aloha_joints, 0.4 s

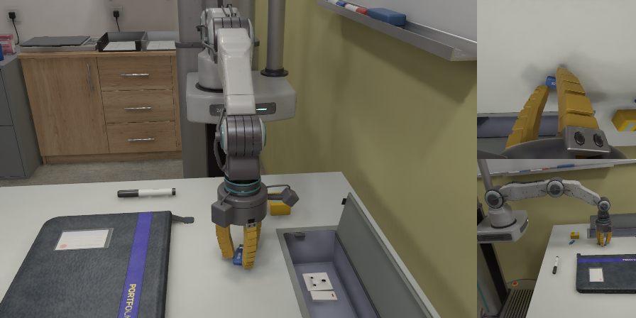R joints 0 80 42 58 75, 640 0 758, 0 0 -100, -97 -25 0, 27. Torso joints 490. Camera 1303 -71 1275, -90 9 -43, 10 100 0
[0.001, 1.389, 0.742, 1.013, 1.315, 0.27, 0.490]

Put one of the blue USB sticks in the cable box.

[0.000, 1.319, 0.785, 1.039, 1.316, 0.22, 0.490]
